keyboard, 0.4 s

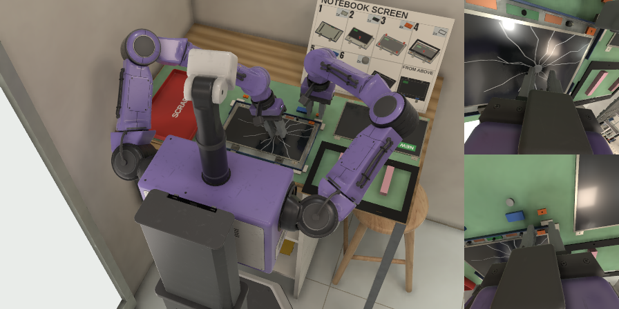R 196 1179 1102, 0 100 1, 92 0 -39, 27. L 73 1193 1037, 31 94 -13, 87 -33 -37, 27. Base. Camera 1228, -5 78 62, 100 6 0

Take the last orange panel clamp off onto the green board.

R> a7 f18 s11
